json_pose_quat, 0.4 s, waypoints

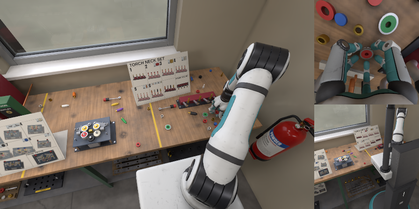R 478 -359 871, 6 -3 -100, 91 -41 7, 46, tips 0 -31 146, 29 -10 147, 18 25 147, -18 25 146, -29 -10 147. Base. Camera 15 167 1702, 59 -14 -80, -23 -97 0
{"arm": {"position": [0.478, -0.359, 0.871], "rotation": [0.030, 0.840, 0.542, 0.016], "gripper": 0.046, "thumb": [0.000, -0.031, 0.146], "index": [0.029, -0.010, 0.147], "middle": [0.018, 0.025, 0.147], "ring": [-0.018, 0.025, 0.146], "little": [-0.029, -0.010, 0.147]}, "base": [0.000, 0.000, 0.000]}

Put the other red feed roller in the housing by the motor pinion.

{"arm": {"position": [0.477, -0.359, 0.866], "rotation": [0.031, 0.840, 0.542, 0.016], "gripper": 0.041, "thumb": [0.000, -0.028, 0.146], "index": [0.026, -0.009, 0.147], "middle": [0.016, 0.022, 0.147], "ring": [-0.016, 0.022, 0.146], "little": [-0.026, -0.009, 0.147]}}
